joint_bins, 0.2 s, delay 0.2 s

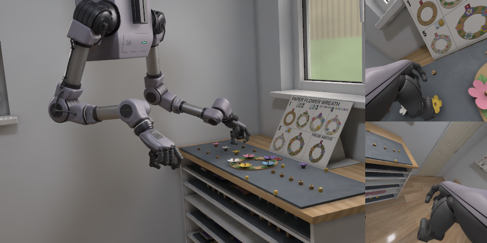R joints -31 2 125 -5 -58 11, 305 -290 149, 0 1 -100, 99 -15 0, 22, tips 15 21 109, 23 73 110, 5 43 74, -11 40 66, -27 37 59. L joints -16 19 89 -20 -62 81, 332 483 59, 0 0 -100, -41 -91 0, 22, tips 16 -21 108, 23 -73 109, 5 -43 74, -11 -40 66, -27 -38 60. Torso joints 654. Base. Camera 904 -1498 519, -40 90 -16, 92 39 -7

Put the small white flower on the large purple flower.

128 129 128 128 128 128 59 128 128 128 128 128 128 128 128 128 128 128 128 128 128 128 105 146 127 133 154 138 60 128 128 128 128 128 128 128 128 128 128 128 128 128 128 128 128 128 128 128
